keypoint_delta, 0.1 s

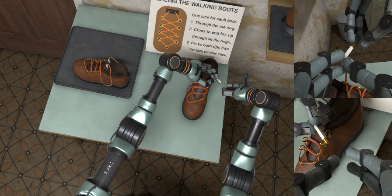R 358 1221 520, -38 77 51, 91 23 34, 8, tips 0 -13 145, 12 12 147, -12 13 147. L 300 1200 561, 85 53 -5, -21 24 -95, 0, tips 0 6 145, 12 -6 146, -12 -4 146. Base. Camera 2144, 1 93 36, 100 -1 0

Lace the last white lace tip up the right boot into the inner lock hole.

R491493495525516498534507503i500500500m500500500 L492496502511477488509484489t500494497i500506498m500506498 B500500500
